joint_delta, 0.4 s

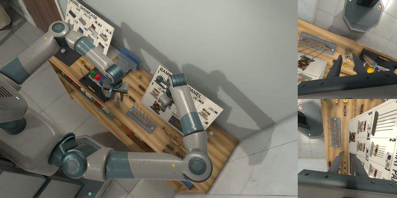R joints 120 66 -112 111 -77 91 -28, 525 -410 209, 0 0 -100, 95 -31 0, 40. L joints 96 0 -93 102 -85 86 -58, 463 -131 121, 0 0 -100, -35 94 0, 40. Torso joints 629. Base. Camera 73 -467 1141, 42 15 -89, 50 -86 9

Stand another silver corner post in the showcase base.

L468498471498464478521500 B500500500
